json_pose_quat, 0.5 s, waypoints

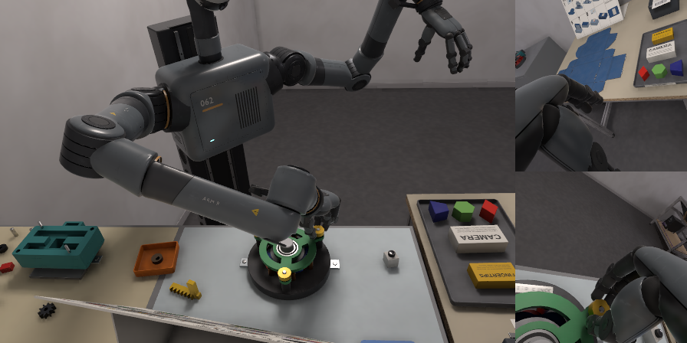R 485 -11 76, 1 -1 -100, -33 94 -1, 18, tips 17 30 123, 25 63 124, 6 65 124, -14 43 56. L 370 503 281, 0 0 -100, -100 0 0, 96, tips 17 13 122, 29 -106 123, 6 -107 125, -18 -107 121. Base. Camera 935 -372 663, -72 37 -58, 53 84 -12
{"right": {"position": [0.485, -0.011, 0.076], "rotation": [0.003, -0.169, 0.986, -0.004], "gripper": 0.018, "thumb": [0.017, 0.030, 0.123], "index": [0.025, 0.063, 0.124], "middle": [0.006, 0.065, 0.124], "ring": [-0.014, 0.043, 0.056]}, "left": {"position": [0.370, 0.503, 0.281], "rotation": [0.000, 0.707, -0.707, 0.000], "gripper": 0.096, "thumb": [0.017, 0.013, 0.122], "index": [0.029, -0.106, 0.123], "middle": [0.006, -0.107, 0.125], "ring": [-0.018, -0.107, 0.121]}, "base": [0.000, 0.000, 0.000]}

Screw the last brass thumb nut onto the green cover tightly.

{"right": {"position": [0.488, -0.009, 0.078], "rotation": [0.010, 0.214, 0.977, 0.005], "gripper": 0.003, "thumb": [0.018, 0.054, 0.115], "index": [0.024, 0.054, 0.121], "middle": [0.006, 0.054, 0.119], "ring": [-0.013, 0.042, 0.056]}, "left": {"position": [0.371, 0.504, 0.281]}}
